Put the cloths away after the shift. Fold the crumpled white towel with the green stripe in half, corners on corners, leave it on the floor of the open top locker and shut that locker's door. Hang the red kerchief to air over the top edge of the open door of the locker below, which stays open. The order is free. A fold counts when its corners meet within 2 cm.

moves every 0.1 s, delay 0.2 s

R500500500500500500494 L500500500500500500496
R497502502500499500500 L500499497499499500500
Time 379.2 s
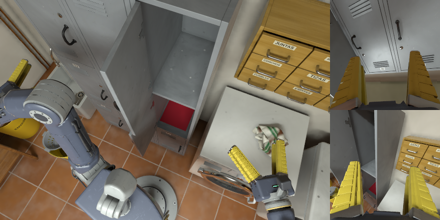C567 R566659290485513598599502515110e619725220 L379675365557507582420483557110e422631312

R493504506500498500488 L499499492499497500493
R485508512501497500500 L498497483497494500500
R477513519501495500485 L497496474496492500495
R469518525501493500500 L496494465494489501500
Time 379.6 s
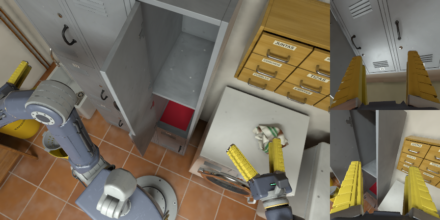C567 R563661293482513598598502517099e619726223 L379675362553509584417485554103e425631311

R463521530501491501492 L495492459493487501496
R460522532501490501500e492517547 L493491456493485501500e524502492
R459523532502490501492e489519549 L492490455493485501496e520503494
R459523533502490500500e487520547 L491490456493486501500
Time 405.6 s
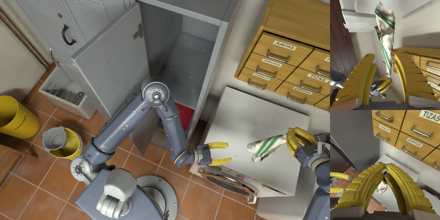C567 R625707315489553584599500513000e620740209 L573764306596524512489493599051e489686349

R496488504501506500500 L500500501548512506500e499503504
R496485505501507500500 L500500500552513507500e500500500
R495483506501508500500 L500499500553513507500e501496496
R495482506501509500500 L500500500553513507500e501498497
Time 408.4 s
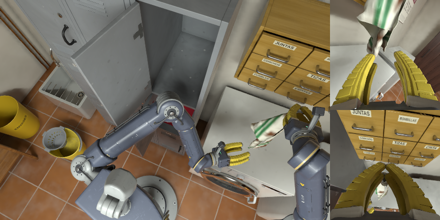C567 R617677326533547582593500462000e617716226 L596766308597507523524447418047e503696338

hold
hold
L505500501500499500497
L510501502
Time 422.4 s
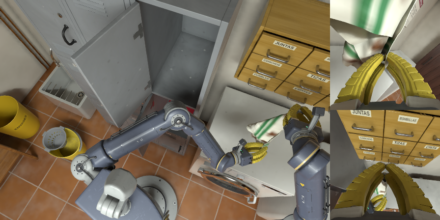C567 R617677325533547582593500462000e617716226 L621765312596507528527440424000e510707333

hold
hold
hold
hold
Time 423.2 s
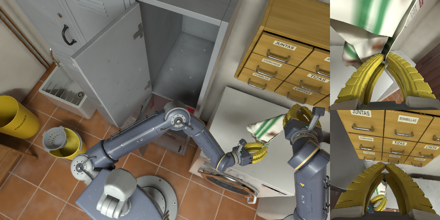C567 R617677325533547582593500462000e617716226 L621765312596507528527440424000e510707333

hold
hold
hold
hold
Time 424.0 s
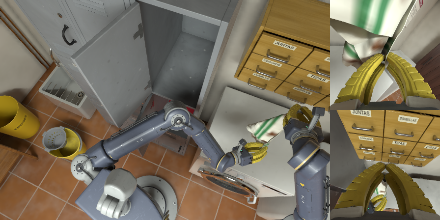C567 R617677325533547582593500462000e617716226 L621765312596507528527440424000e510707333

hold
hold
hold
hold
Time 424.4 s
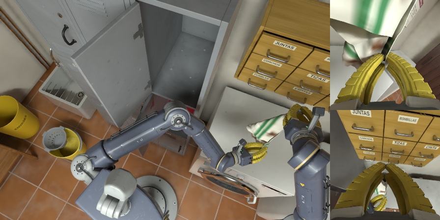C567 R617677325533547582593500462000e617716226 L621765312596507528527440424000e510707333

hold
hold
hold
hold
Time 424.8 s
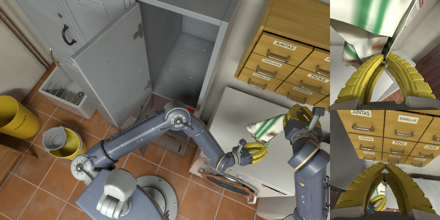C567 R617677325533547582593500462000e617716226 L621765312596507528527440424000e510707333

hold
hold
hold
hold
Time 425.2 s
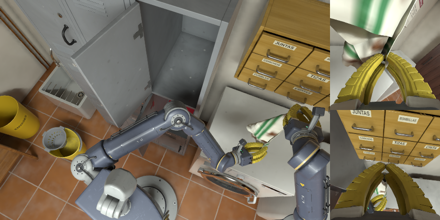C567 R617677325533547582593500462000e617716226 L621765312596507528527440424000e510707333

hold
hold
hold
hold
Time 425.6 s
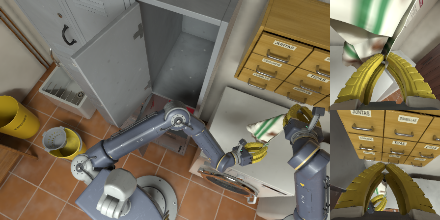C567 R617677325533547582593500462000e617716226 L621765312596507528527440424000e510707333

R506502499500499500500 L499498501498499500500
R513506498500498500500 L498495501496499501500
R524511496500496500500 L497492502494500502500
R532514495500493500500 L495489503492500503500
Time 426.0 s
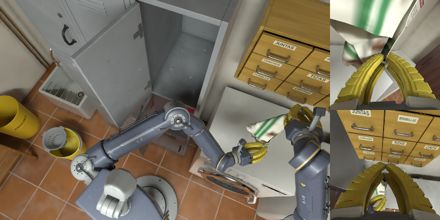C567 R620678325532547582593500464000e618717225 L621764312595508529528438426000e509706334

R541517493500491500500 L493486505490499504500
R547520492500491500500 L492484505488499504500
R549522492501491500500 L492483505487499504500
R548523492501490500500 L492483505487499505500
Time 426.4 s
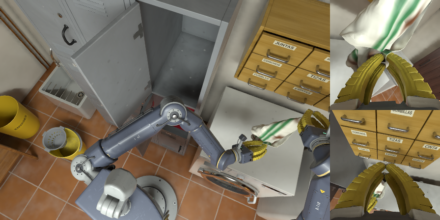C567 R636685322522547585597500475000e620725219 L618759314594517528532430436000e505699337

R543527492500491500500 L492482505487499505500
R535532492501492500500 L491483505487499504500
R525540493501492499500e501527491 L491483505488499504500
R517546493501492500500 L492483505488499505500e484476502
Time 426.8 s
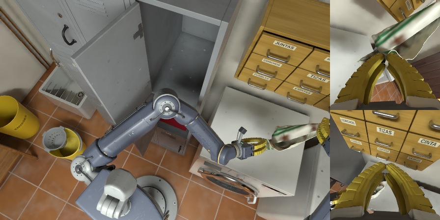C567 R654696319510547588599500488000e620732215 L615752316593528525538422451000e498690341

R509550494501493500500 L493482505487499504500e484472495
R504553494502494500500 L493482505487498504500
R503555493502493500500 L494483503486496503500
R503555494501493500519 L495483504486494502500
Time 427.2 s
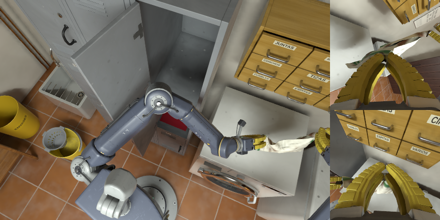C567 R659717316501544590600500499000e620746209 L611744318590538521543416466000e492680340

R502553494502493500500 L496484504486492502500
R500551494502493500536 L497484502485491502500
R500548492502494500500 L498485502485490501500
R499544493502495501540 L499484503485489500500
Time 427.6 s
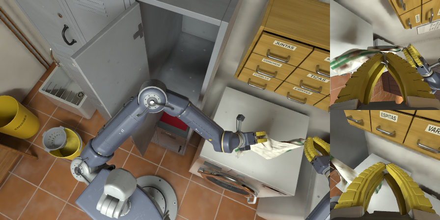C567 R659740313492542590600500509000e618759202 L610737319586546521548413490000e488673338

R497542493502495501540 L499484503485489501500
R496541492502494500500 L499484502485490501500
R495537488503494500500 L498485502486490501500
R494533484503493501500e492520487 L498484503486489500500
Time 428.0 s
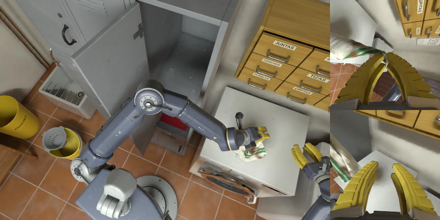C567 R658758310484539591599500517050e615768196 L609731320582552524549414517000e485668335

R492528477504492502500 L498484502485489500500
R490525472506491502500 L498484503485489501500
R489521468507490502500 L498486503487491501500
R488518466506490503500 L499488502489492501500
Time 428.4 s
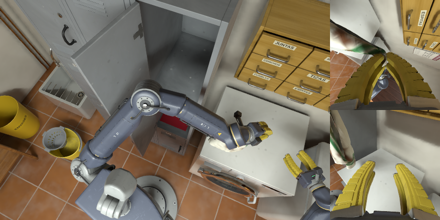C567 R655770301474532591596500528052e611775189 L608724322578558525545421542000e484666333

R489515469506490503500 L500492502492494500500
R491513474505491502500 L500494501495496500500
R493510481504494501500
R496506488502496501500 L500499501499499500500
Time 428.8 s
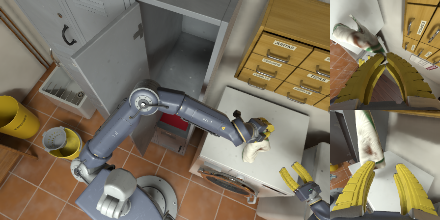C567 R650777288461523589592500540052e608778181 L608720322575561524541428556000e483665333

R497503494
L500500500
hold
hold
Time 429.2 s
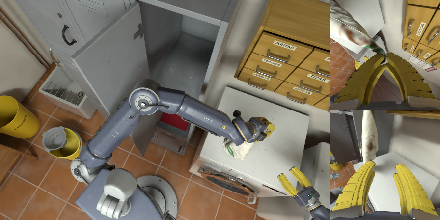C567 R649779284458521588590500543052e607779180 L608720322575561524540428557000e483665333

hold
hold
hold
hold
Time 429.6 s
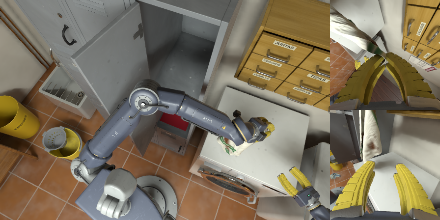C567 R649779284458521588590500543052e607779180 L608720322575561524540428557000e483665333

hold
hold
hold
hold
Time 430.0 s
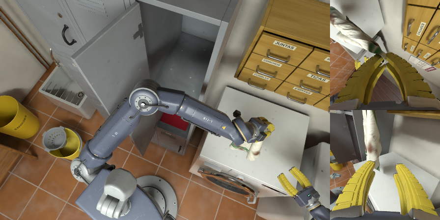C567 R649779285458521588590500543052e607779180 L608720322575561524540428557000e483665333

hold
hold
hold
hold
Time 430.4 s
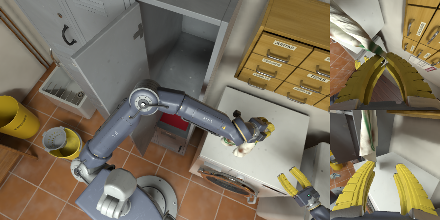C567 R649779285458521588590500543052e607779180 L608720322575561524540428557000e483665333

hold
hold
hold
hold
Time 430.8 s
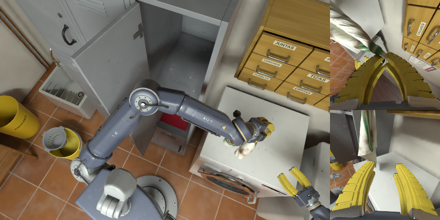C567 R649779285458521588590500543052e607779180 L608720322575561524540428557000e483665333

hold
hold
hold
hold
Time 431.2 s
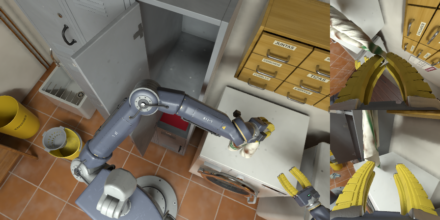C567 R649779285458521588590500543052e607779180 L608720322575561524540428557000e483665333

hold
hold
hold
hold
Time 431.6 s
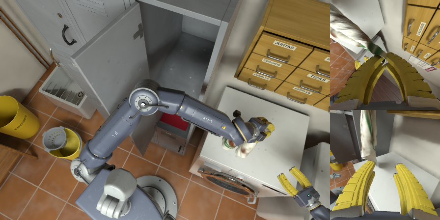C567 R649779285458521588590500543052e607779180 L608720322575561524540428557000e483665333

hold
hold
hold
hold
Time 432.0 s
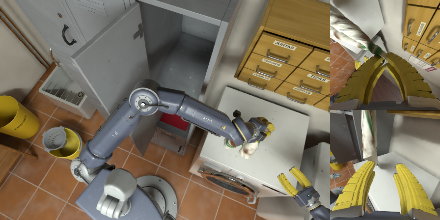C567 R649779285458521588590500543052e607779180 L608720322575561524540428557000e483665333

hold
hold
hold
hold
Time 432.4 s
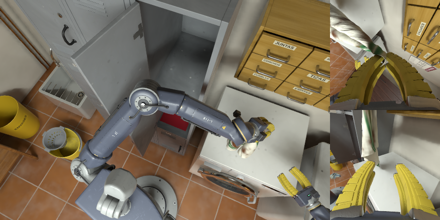C567 R649779285458521588590500543052e607779180 L608720322575561524540428557000e483665333

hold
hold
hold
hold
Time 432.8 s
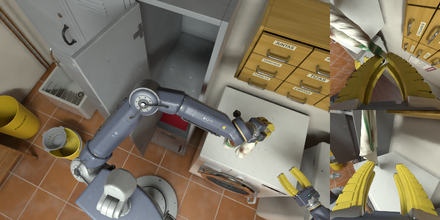C567 R649779285458521588590500543052e607779180 L608720322575561524540428557000e483665333

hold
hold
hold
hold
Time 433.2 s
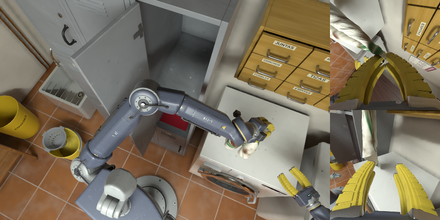C567 R649779285458521588590500543052e607779180 L608720322575561524540428557000e483665333

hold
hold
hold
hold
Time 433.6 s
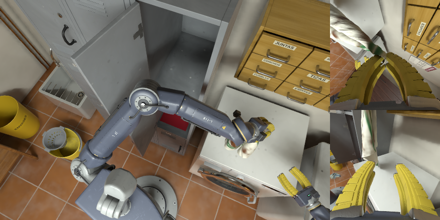C567 R649779285458521588590500543052e607779180 L608720322575561524540428557000e483665333

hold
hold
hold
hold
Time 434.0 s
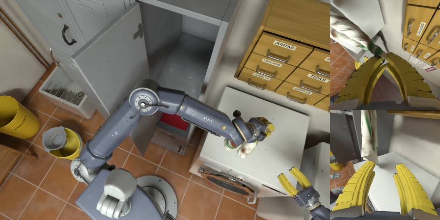C567 R649779285458521588590500543052e607779180 L608720322575561524540428557000e483665333

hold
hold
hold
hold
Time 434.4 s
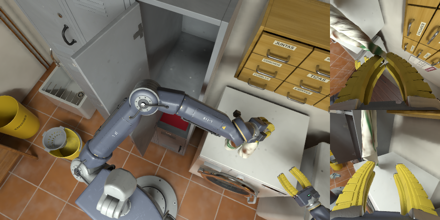C567 R649779285458521588590500543052e607779180 L608720322575561524540428557000e483665333

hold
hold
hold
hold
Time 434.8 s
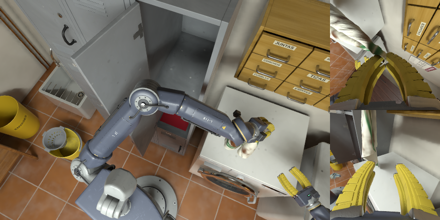C567 R649779285458521588590500543052e607779180 L608720322575561524540428557000e483665333

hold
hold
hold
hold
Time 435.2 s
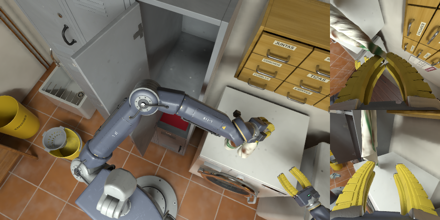C567 R649779285458521588590500543052e607779180 L608720322575561524540428557000e483665333

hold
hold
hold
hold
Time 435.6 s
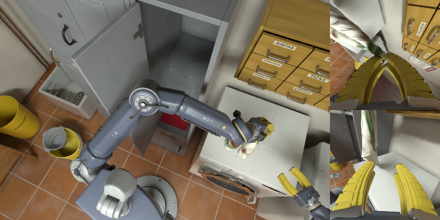C567 R649779285458521588590500543052e607779180 L608720322575561524540428557000e483665333

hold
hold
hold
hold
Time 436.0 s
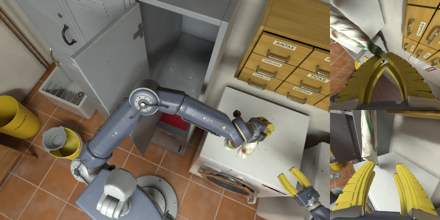C567 R649779285458521588590500543052e607779180 L608720322575561524540428557000e483665333

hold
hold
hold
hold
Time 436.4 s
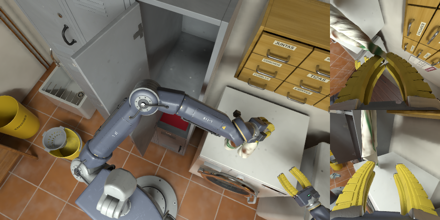C567 R649779285458521588590500543052e607779180 L608720322575561524540428557000e483665333

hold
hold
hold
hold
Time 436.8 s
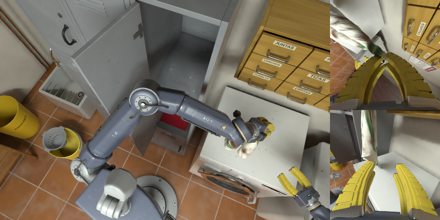C567 R649779285458521588590500543052e607779180 L608720322575561524540428557000e483665333

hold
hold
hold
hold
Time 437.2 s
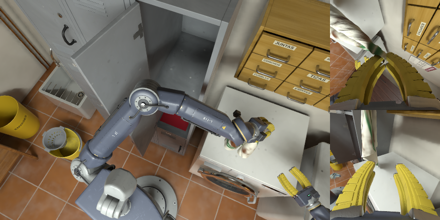C567 R649779285458521588590500543052e607779180 L608720322575561524540428557000e483665333

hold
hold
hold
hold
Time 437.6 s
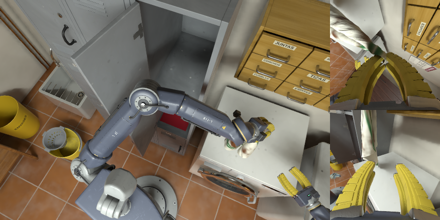C567 R649779285458521588590500543052e607779180 L608720322575561524540428557000e483665333

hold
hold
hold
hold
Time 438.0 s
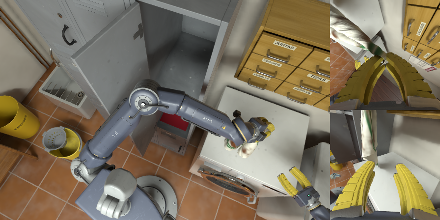C567 R649779285458521588590500543052e607779180 L608720322575561524540428557000e483665333

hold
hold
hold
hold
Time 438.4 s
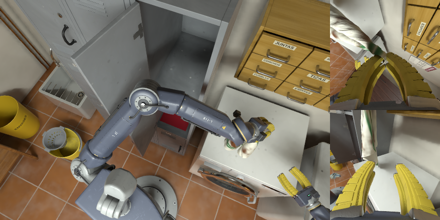C567 R649779285458521588590500543052e607779180 L608720322575561524540428557000e483665333

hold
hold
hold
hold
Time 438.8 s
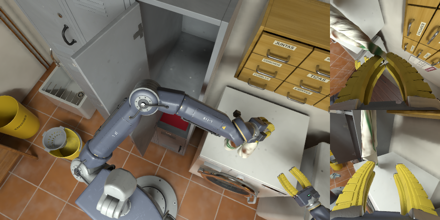C567 R649779285458521588590500543052e607779180 L608720322575561524540428557000e483665333

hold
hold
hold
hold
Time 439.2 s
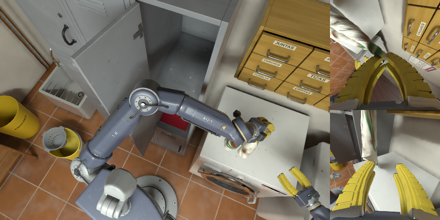C567 R649779285458521588590500543052e607779180 L608720322575561524540428557000e483665333

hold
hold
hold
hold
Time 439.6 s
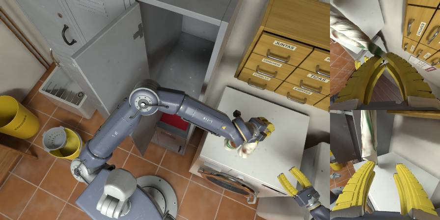C567 R649779285458521588590500543052e607779180 L608720322575561524540428557000e483665333

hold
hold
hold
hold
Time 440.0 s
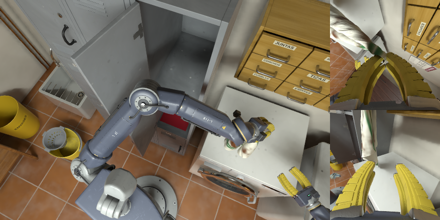C567 R649779285458521588590500543052e607779180 L608720322575561524540428557000e483665333

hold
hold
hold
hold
